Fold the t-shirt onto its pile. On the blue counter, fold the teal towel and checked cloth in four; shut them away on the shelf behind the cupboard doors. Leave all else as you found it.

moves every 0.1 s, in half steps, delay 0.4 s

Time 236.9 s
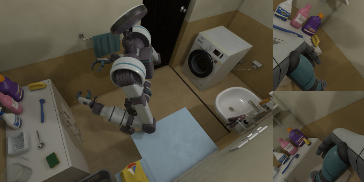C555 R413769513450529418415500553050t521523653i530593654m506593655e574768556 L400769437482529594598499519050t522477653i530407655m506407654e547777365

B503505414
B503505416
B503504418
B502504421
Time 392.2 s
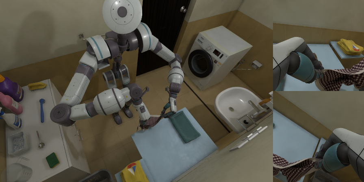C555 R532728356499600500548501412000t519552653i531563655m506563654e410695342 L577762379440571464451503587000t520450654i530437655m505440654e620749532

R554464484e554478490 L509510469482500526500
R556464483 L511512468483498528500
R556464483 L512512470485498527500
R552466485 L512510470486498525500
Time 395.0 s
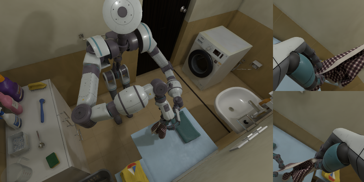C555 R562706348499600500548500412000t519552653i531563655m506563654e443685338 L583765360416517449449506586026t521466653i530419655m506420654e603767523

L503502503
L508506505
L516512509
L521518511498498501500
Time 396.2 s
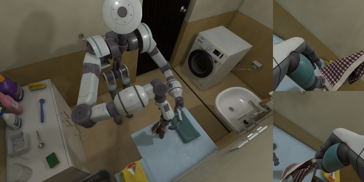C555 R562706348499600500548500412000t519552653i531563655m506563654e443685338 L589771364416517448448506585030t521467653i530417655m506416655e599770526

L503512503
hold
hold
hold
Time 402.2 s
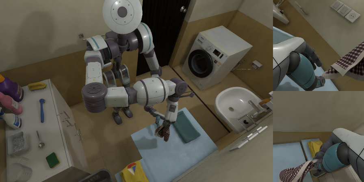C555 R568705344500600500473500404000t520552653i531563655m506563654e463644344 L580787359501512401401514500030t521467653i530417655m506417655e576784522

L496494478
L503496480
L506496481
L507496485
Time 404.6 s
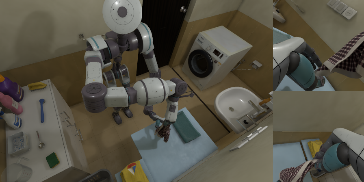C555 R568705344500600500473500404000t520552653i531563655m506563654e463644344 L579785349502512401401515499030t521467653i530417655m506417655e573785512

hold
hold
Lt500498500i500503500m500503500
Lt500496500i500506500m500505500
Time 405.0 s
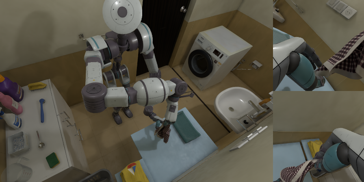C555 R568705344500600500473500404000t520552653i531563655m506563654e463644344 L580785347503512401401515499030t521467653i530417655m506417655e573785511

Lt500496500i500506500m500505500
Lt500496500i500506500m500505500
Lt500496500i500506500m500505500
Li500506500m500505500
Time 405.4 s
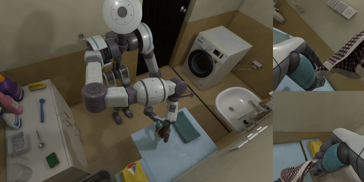C555 R568705344500600500473500404000t520552653i531563655m506563654e463644344 L580785347503512401401515499028t521466653i530418655m506418655e573785511

Lt500496500i500507500m500505500
Lt500496500i500507500m500505500
Lt500496500i500507499m500505500
Lt500496500i500507499m500505500
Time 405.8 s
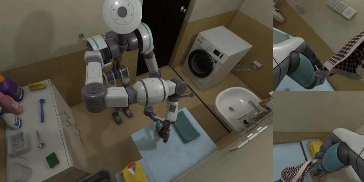C555 R568705344500600500473500404000t520552653i531563655m506563654e463644344 L580785347503512401401515499016t521461653i530426655m506424655e573785511

Lt500496500i500506499m500505500
Lt500496500i500505500m500505500
Lt500495500m500506500
Lt500494500m500506500
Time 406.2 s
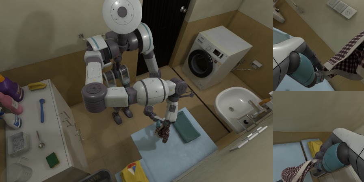C555 R568705344500600500473500404000t520552653i531563655m506563654e463644344 L580785347503512401401515499004t522457653i530434655m506430655e573785511

Lt500493499
Lt501490497i500507497m500503498
Lt502480493i499515494m500506496
Lt503471488i498521491m501509494
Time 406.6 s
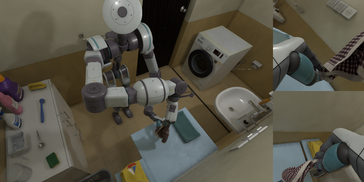C555 R568705344500600500473500404000t520552653i531563655m506563654e463644344 L580785347503512401401515499000t521455654i530436655m506437655e573785511

Lt503470488i498522491m501509495
hold
hold
hold
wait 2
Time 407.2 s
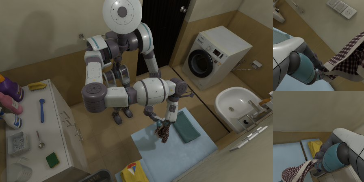C555 R568705344500600500473500404000t520552653i531563655m506563654e463644344 L580785347503512401401515499000t521453654i533437655m506439654e573785511

hold
hold
hold
hold
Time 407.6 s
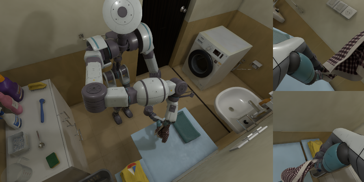C555 R568705344500600500473500404000t520552653i531563655m506563654e463644344 L580785347503512401401515499000t520453654i529437655m506440654e573785511

hold
hold
hold
hold
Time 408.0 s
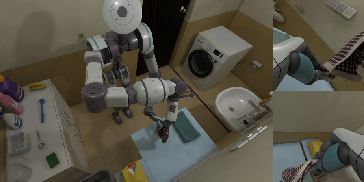C555 R568705344500600500473500404000t520552653i531563655m506563654e463644344 L580785347503512401401515499000t520453654i529437655m506440654e573785511

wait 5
R497500499e497486503 L503502501
R494500496500502500500e496478506 L505502502
R492498495e491476505 L508500505
R490498495e489478504 L508500505
R487500494e489480504 L508502505
R489498493e487478505 L510500505
R489500493e489482504 L510500505
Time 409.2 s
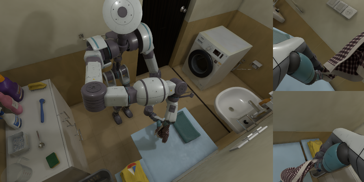C555 R568705344500600500472500404000t520552653i531563655m506563654e463641345 L580785348503513401401515499000t520453654i529437655m506440654e574785511

R490502495e489482504 L508504505
R490500495e489482504 L508502503
R489498493 L510498505
R489500493 L508502505
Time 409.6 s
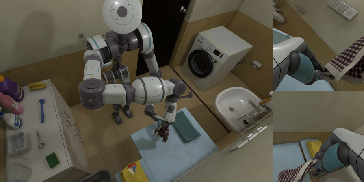C555 R565705342500600500472500404000t520552653i531563655m506563654e460637346 L582785349503512401401515499000t520453654i529437655m506440654e575784512

R489500493 L508502505
R489498493 L510502503
R489500493 L510502505
R490500495 L508500505
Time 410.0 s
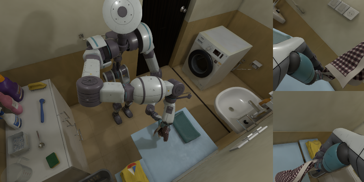C555 R563705341500600500472500404000t520552653i531563655m506563654e458634346 L584785350503512401401515499000t520453654i529437655m506440654e576784513

R490500495 L508500505498500501500
R487500494 L508502505
R487500494 L510502505
R489500493 L510502505
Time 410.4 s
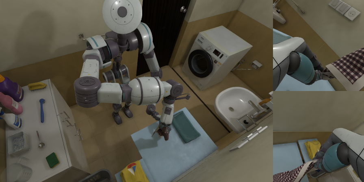C555 R561705340500600500472500404000t520552653i531563655m506563654e456634346 L586786351502512401401515499000t520453654i529437655m506440654e577784515

R492500495 L508500505e512494504
R490500495 L508502505
R489500493 L510500505
R489498493 L510502505
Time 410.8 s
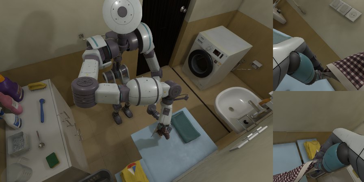C555 R559705339500600500472500404000t520552653i531563655m506563654e453635345 L588786352502512401401515499000t520453654i529437655m506440654e578783516

R489500493 L508500505
R490500495 L508500505
R492500497 L508500503
R495500498 L505502502
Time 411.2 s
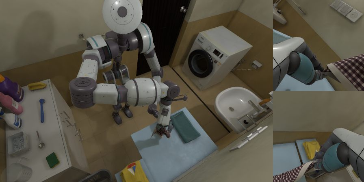C555 R557705338500600500472500404000t520552653i531563655m506563654e451635345 L590786353502512401401515499000t520453654i529437655m506440654e579782517

R497500497
R497500499
hold
hold
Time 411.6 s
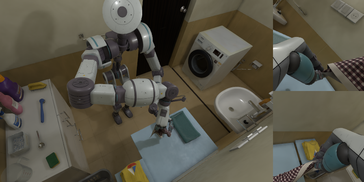C555 R554705336500600500472500404000t520552653i531563655m506563654e449635345 L591786354502512401401515499000t520453654i529437655m506440654e580782518

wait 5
L503500501
R497500499
R495500498 L503500503
R492500497 L505502502
R492498495 L506502504
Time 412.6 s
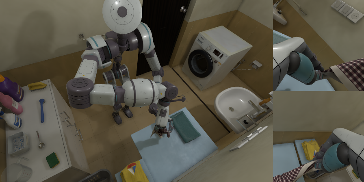C555 R554705336500600500472500404000t520552653i531563655m506563654e448635344 L592786354502512401401515499000t520453654i529437655m506440654e580782518

R489498493 L508502503
R489500493 L508502503
R490500495e492496501 L508502503
R490500495e493492503 L508502503
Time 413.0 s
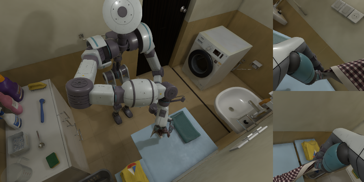C555 R553705336500600500472500404000t520552653i531563655m506563654e447636344 L592786354502512401401515499000t520453654i529437655m506440654e581782518

R490498495e490494502 L508502505
R489498493 L508502505
R489500493 L507506506
R489498493 L508502503
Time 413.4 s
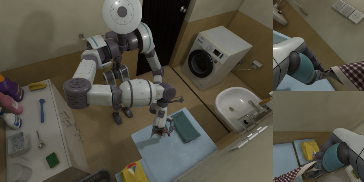C555 R551705334500600500472500404000t520552653i531563655m506563654e445635344 L594787355502512401401515499000t520453654i529437655m506440654e582781519

R490498495 L508502503
R490500495 L508504503
R490500495501500502500 L508504503
R489498493 L508502503
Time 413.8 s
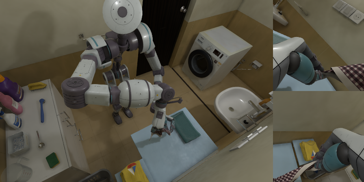C555 R549705333500600500472500404000t520552653i531563655m506563654e443635344 L595787356502512401401515499000t520453654i529437655m506440654e582781520

R489498493 L507502506
R490498495 L506502504
R492498497 L506504504
R495498498
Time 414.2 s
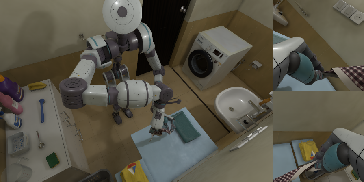C555 R547705332500600500472500404000t520552653i531563655m506563654e441635344 L597787357502512401401515499000t520453654i529437655m506440654e583781521

hold
hold
R499496498
hold
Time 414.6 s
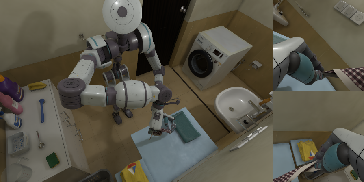C555 R545705331500600500472500404000t520552654i531563655m506563654e439636344 L598787357502511401401515499000t520453654i529437655m506440654e583780522

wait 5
L503502501
R497496497 L503504503
R494496496 L506504504502502499500
R494496496 L506506504
R492496497 L508504503
R492496495 L506506504
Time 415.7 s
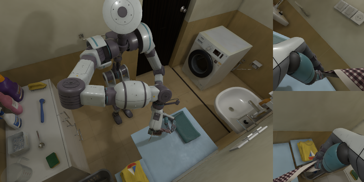C555 R545705331499600500472500404000t520552654i531563655m506563654e438636344 L598788357502511401401515499000t520453654i529437655m506440654e584780522

R491494493 L508506505
R492494495 L508508505
R492494495 L508508505
R492494495 L508508505
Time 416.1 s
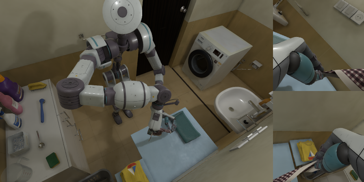C555 R544705331499600500472500404000t520552654i531563655m506563654e437636344 L599788358501512401401515500000t520453654i529437655m506440654e585780523

R491492493 L509508507
R489492493 L509508507
R489492493 L509508507
R500500500 L500500500500500500500
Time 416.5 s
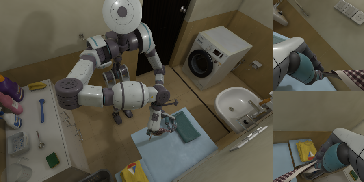C555 R542705330499600500472500404000t520552654i531563655m506562654e436636344 L600788358501512401401515501000t520453654i529437655m506440654e585779523

L497502499
hold
hold
hold
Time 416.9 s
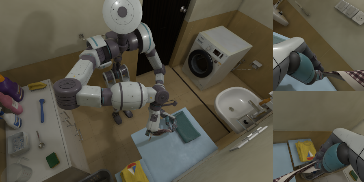C555 R541705329499600500472500404000t520552654i531563655m506562654e434637344 L601788359501512401401515501000t520453654i529437655m506440654e585779524

hold
R499494498
hold
hold
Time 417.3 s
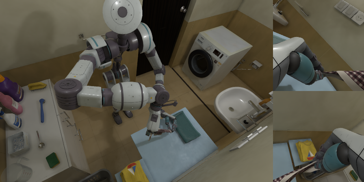C555 R541706329499600500472500404000t520552654i531563655m506562654e435637343 L600788359501511401401515501000t520453654i529437655m506440654e585779523

hold
hold
hold
hold
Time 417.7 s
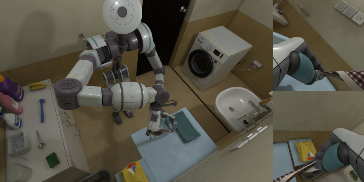C555 R541706329499600500472500404000t520552654i531563655m506562654e435637344 L600788359501511401401515501000t520453654i529437655m506440654e585779523

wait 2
L503504503503498501500
R497494499 L503506503
R495494498 L505506502
R494492496 L506508504
R492492495 L508508505502498499500
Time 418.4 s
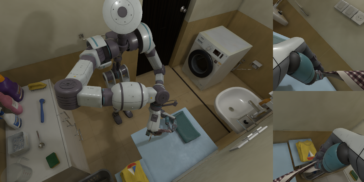C555 R541706329499600500472500404000t520552654i531563655m506562654e435637344 L600788359501511401401515501000t520453654i529437655m506440654e585779523

R492492495 L511510507
R489490493 L514510508
R489490493 L514510508
R489488493 L514510508
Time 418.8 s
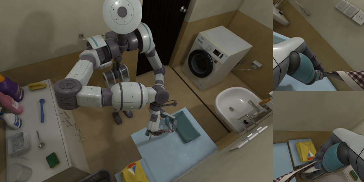C555 R541706329499600500472500404000t520552654i531563655m506562654e434637344 L600788359501512401401514501000t520453654i529437655m506440654e585779523

R489488493 L514512510
R488486492 L514512510
R488486492 L514514510
R503500501500500500500 L500500500500500500500
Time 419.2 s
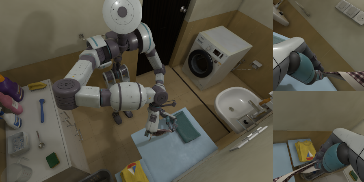C555 R540706328499600500472500404000t520552654i531563655m506562654e433637343 L602789359501512401401515500000t520453654i530437655m506440654e585779524

L497500499
hold
R497490497
hold
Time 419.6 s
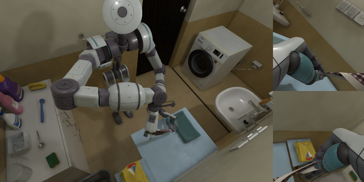C555 R538706328499600500473500404000t520552654i531563655m506562654e431638343 L603789360501512401401515500000t521454654i530437655m506440654e586779525

hold
hold
hold
hold
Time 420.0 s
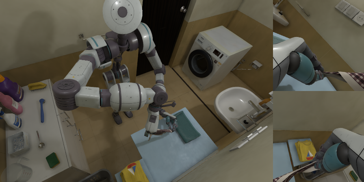C555 R539706328499600501473500404000t520552654i531563655m506562654e433638343 L602788359501511401401515501000t521454654i529437655m506440654e585779524

hold
hold
hold
hold
hold
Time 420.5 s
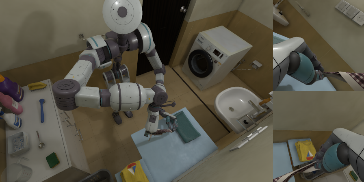C555 R539706328499600501473500404000t520552654i531563655m506562654e432638343 L602788359501511401401515501000t521454654i529437655m506440654e585779524

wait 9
R504492500 L501506502
R513492506 L497504499
R523492510 L492504497
R531492514 L487504494
R537492518e537488503 L482502492
R540492521e542490503 L481500490
R543494522499502498500e544490505 L481498490
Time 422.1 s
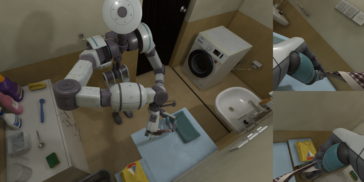C555 R540706329499600501473500404000t520552654i531563655m506562654e434638343 L601788359501512401401515501000t521454654i529437655m506440654e585779524

R543496522 L479498489
R542498520 L477500490
R540498521 L479498489502498499500
R540496521 L479496489
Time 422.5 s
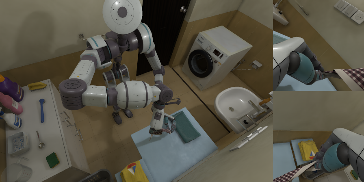C555 R547705333499600500473500404000t520552654i531563655m506562654e441637344 L598788357501512401401515500000t520454654i529437655m506440654e583781522

R540496521 L478496487
R539496519497500499500e542490510 L479498489
R538498520e540476515 L481498490
R529498515e532468518 L486498492
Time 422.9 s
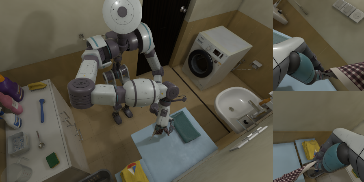C555 R556705337500600501472500404000t520552654i531563655m506562654e450636344 L594788355502512401401515500000t520454654i529437655m506440654e580782520

R519498512e523472515 L490498495
R511498507e512484508
Re503494503 L497500499
hold
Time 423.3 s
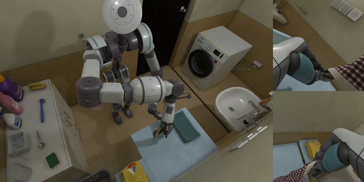C555 R564704341500600500472500404000t520552654i531563655m506562654e459634347 L589787353503513401401515499000t520454654i529437655m506440654e578783517

hold
hold
hold
hold
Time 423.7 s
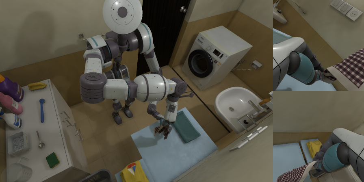C555 R567704343500600500472500404000t520552654i531563655m506562654e462630349 L588787352503513401401515499000t520454654i529437655m506440654e577784516

Lt503477491i500513495m500503497
Lt502496497i501495501m499489500
Lt501512499i500483500m500483500
Lt501515500i499480501m500476502
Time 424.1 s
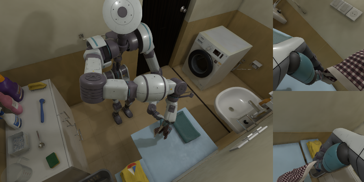C555 R567704343500600500472500404000t520552654i531563655m506562654e462630349 L588787352502513401401515499000t520454654i529437655m506440654e577784516

Lt501517501i499480499m500485501
Lt500508500i500489498m500492500
Lt500502500i500496499
Lm500499500
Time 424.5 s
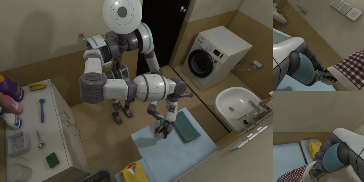C555 R567704343500600500472500404000t520552654i531563655m506562654e462630349 L588787352502513401401515499001t521454652i530434656m506431653e577784516

Li500501500
hold
hold
hold
